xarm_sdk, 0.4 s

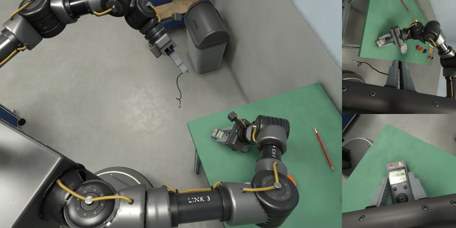R 498 -412 18, 1 56 -83, 100 -2 0, 39. L 542 -220 300, -19 -76 -62, -51 -46 73, 6. Camera 127 -450 965, 35 25 -90, 47 -88 -7
right.set_servo_cartesian([497.6, -411.7, 18.3, -179.7, -34.3, 88.6])
right.set_gripper_position(303)
left.set_servo_cartesian([542.0, -220.5, 300.2, 130.2, -17.6, -28.6])
left.set_gripper_position(43)

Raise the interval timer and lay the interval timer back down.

right.set_servo_cartesian([497.0, -410.8, 44.9, -179.7, -34.3, 88.6])
right.set_gripper_position(230)
left.set_servo_cartesian([536.5, -215.1, 302.6, 127.9, -17.1, -26.9])
left.set_gripper_position(0)
